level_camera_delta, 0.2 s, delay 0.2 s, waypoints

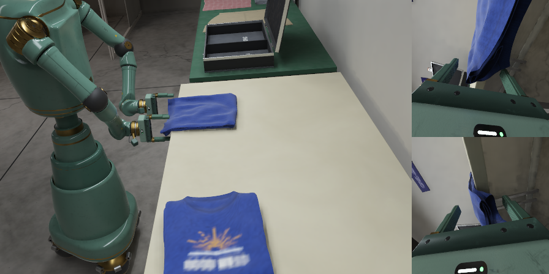R -245 864 1582, 100 6 -1, -6 100 0, 95. L -240 863 1794, 100 5 -1, -5 100 0, 95. Base. Camera 864, -5 50 86, 100 9 0

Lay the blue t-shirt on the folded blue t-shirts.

R499499499499500501485 L499499500501500501485 B499500500
